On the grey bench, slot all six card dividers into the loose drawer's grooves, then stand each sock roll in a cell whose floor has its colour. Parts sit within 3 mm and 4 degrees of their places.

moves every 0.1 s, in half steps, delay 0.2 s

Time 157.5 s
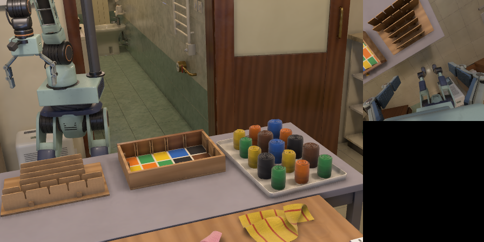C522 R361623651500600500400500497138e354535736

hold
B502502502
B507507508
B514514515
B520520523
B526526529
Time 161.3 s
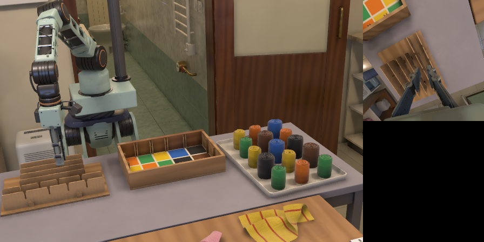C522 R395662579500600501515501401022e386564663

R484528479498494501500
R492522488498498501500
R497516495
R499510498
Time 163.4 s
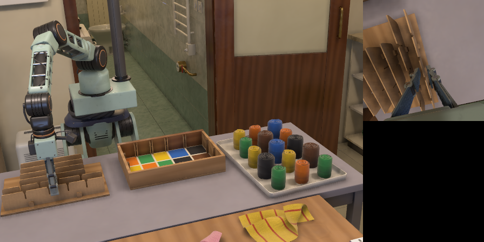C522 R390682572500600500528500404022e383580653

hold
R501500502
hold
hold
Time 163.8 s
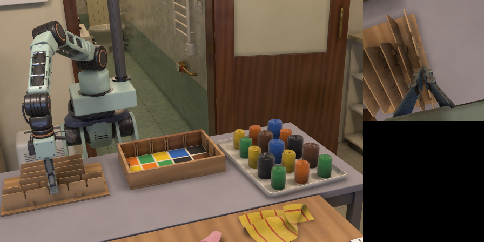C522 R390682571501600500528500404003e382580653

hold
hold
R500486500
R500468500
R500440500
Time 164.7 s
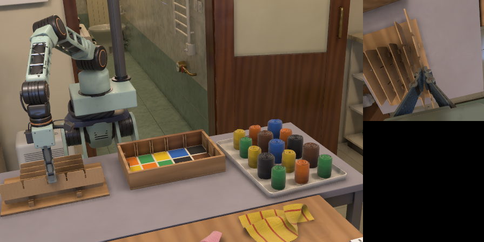C522 R390670572501600499528499404002e383575656

R566478531500544500500
R568490532500556500500
R559498529502560499500
R556502528502562499500
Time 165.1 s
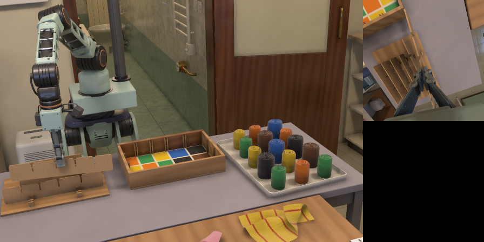C522 R400661576500600499511499401002e388567660

R555500529502564499500
R556498528500562500500
R555498526500562500500
R553500527500562500500
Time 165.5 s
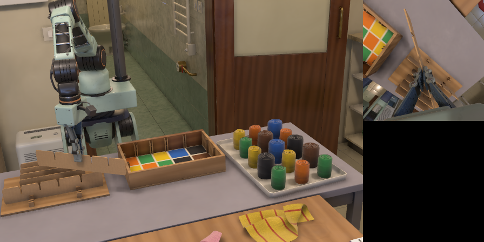C522 R412660583500600500465500406002e396561664

R555500529502562499500
R553500527502562499500
R555498526500562500500
R556500528501560502500
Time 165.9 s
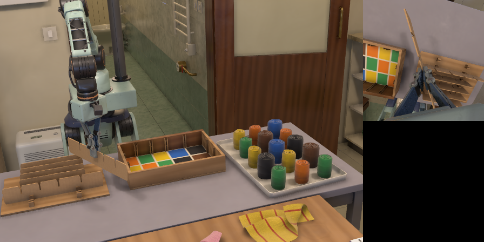C522 R424660589500600500426500432002e405558668

R556500528502562499500
R555500526500562500500e529492515
R553498527500562500500
R556500528500562500500
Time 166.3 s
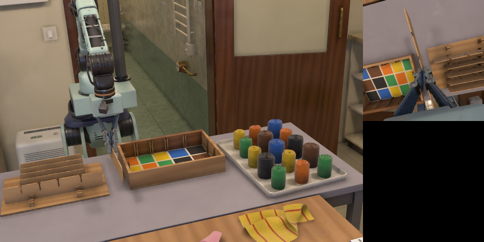C522 R435660594500600500406500467002e413555671

R556500528500564500500
R553500527500562500500
R553500527500562500500
R556500528500562500500
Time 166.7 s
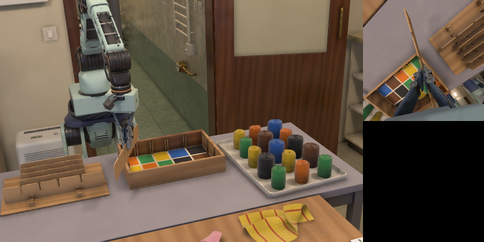C522 R448660601500600500402500520002e420554675

R556498528500562500500
R556498528500564500500
R553500527500562500500
R558500527499562498500
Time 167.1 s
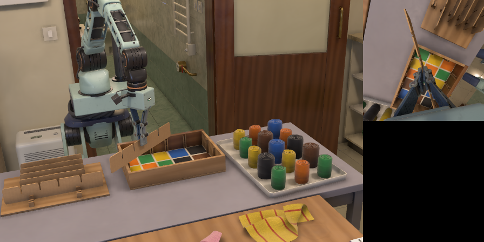C522 R461660607500600500422500562002e428554679

R558502527499558498500
R560506530500548500500
R557512530500532500500
R542516521500516500500
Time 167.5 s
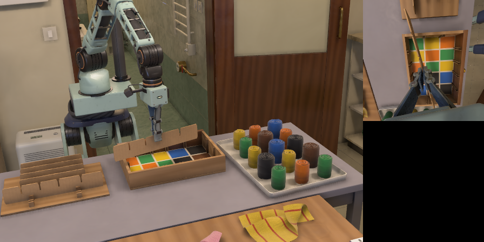C522 R473660613500600500457500590002e436554683

R521518510
R507516503
R501512502
R500508500
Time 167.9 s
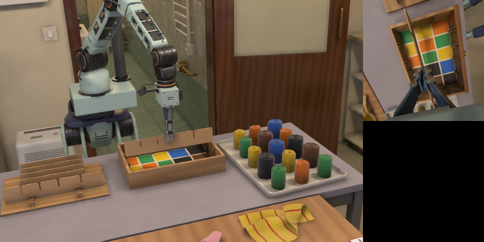C522 R482664617500600500472500596002e442556685

R500504500
hold
hold
R502502499
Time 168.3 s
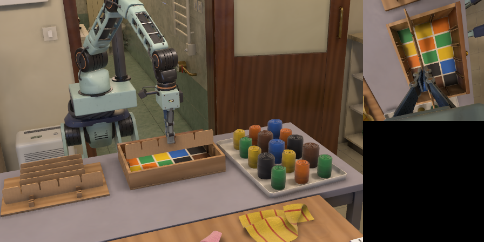C522 R482665617500600500471500596002e442557684

R502506499
R504506500
R503504501498500501500
R502502499
R502502499
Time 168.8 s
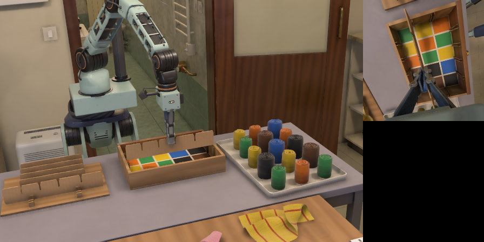C522 R483667617500600500471500596002e442557684

R500508500
R500514500
R500518500
R500520500
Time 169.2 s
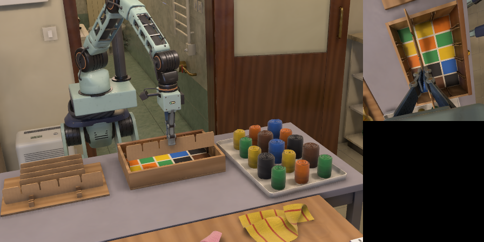C522 R483667617499600499471500596002e443558684

R500526500
R500530500
R500536500
R500536500
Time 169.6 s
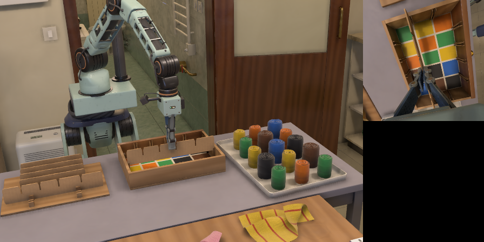C522 R483672617499600500471500596002e444559683

R500534500
R500528500
R500520500
R500512500
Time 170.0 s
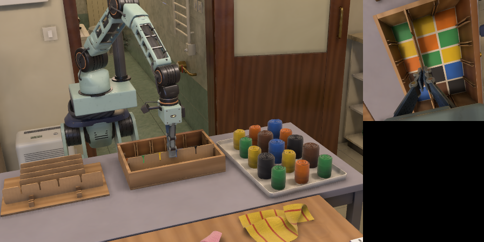C522 R483680617499600500471500596002e446562680

R500506500
R500506500
hold
hold
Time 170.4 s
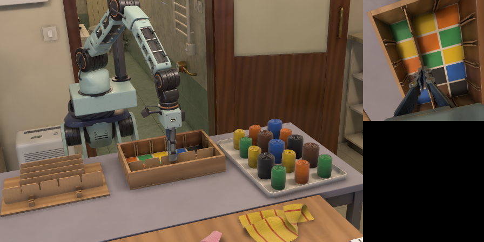C522 R483683617500600500471500596002e446564680

R500500500
hold
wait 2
R500502500500500500516
hold
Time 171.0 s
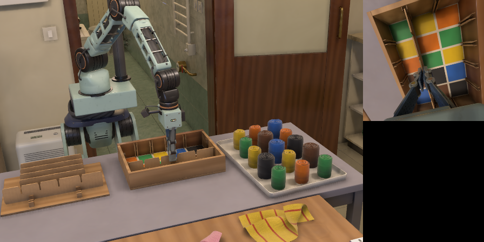C522 R483683617500600500471500596002e446564680

hold
hold
hold
hold
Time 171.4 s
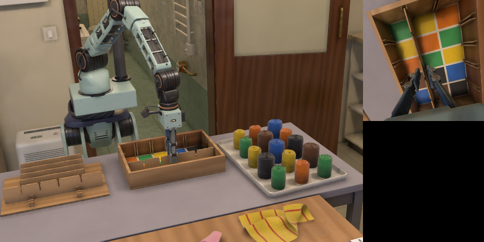C522 R483683617500600500471500596022e446564679

R500494500
R500484500
R497466499
R492442498
R476432492
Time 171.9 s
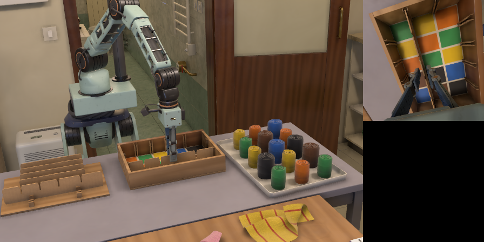C522 R483681617500600500471500596022e446563680

R449444480
R424468471
R408486464
R402496463
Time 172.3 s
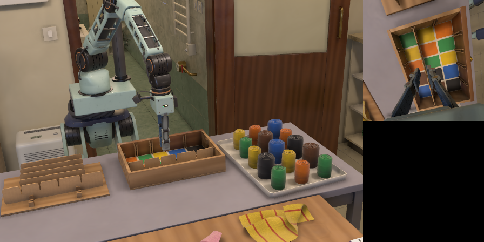C522 R477669615500600499471501596022e441557683

R401500461
R400502463
R398500461
R398500461
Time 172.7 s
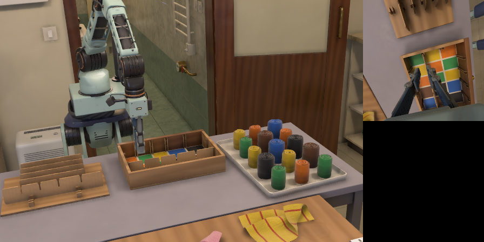C522 R454667606500600500471500596022e432554680

R400500463
R401500464
R402500463
R402500463
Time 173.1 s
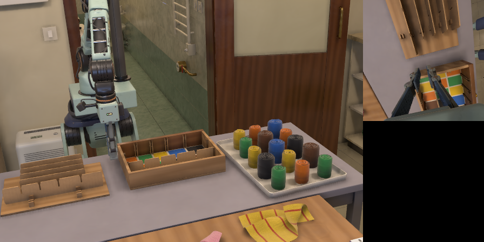C522 R432667598500600500471500596022e423555675

R400500463
R397502462500502500500
R398500461
R407502463
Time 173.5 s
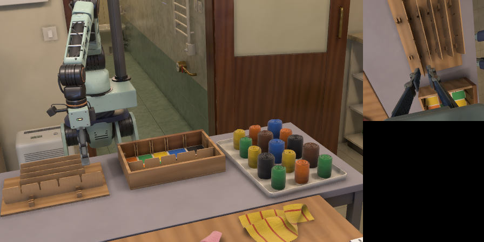C522 R410667590500600500472500596022e414557669

R418506469
R438512478
R461514484
R478516492
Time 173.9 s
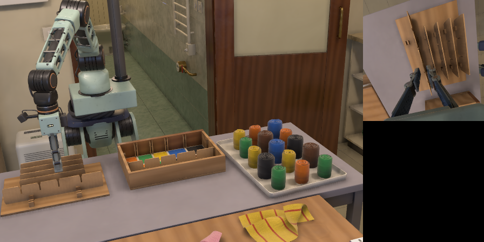C522 R391668583501600500472500596022e405563662

R493514497
R500508500
R500504500
R500504500
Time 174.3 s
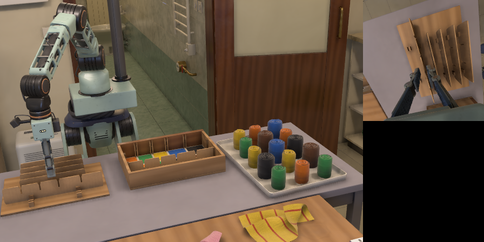C522 R387671581500600500472500596022e402566660

R500502500
hold
hold
hold
R501510502
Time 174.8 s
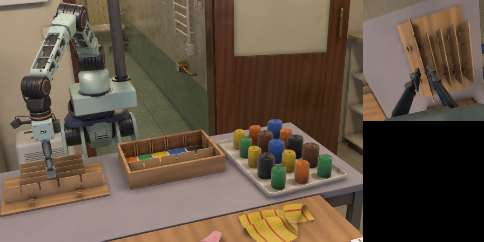C522 R387672581500600500472500596022e402566660

R501522502
R501532502
R500536500
R500530500
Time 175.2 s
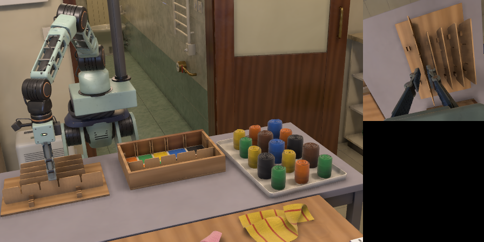C522 R387674582500600500472500596022e402567659

R500520500502500499500
R500512500
R500510500
R500506500
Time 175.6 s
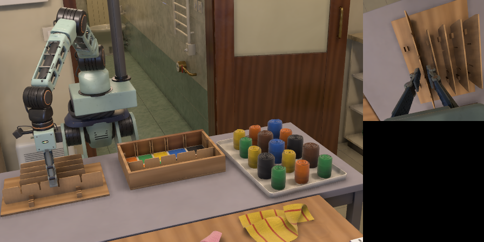C522 R387680582501600500472500596022e402570657

hold
hold
R500500500500500500478
hold
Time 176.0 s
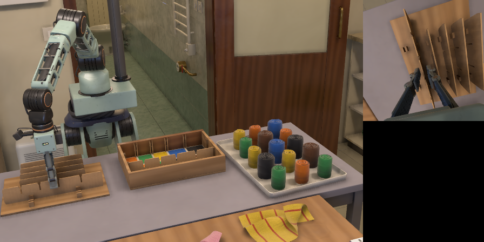C522 R387682582501600500472500596022e402570657

hold
hold
hold
hold
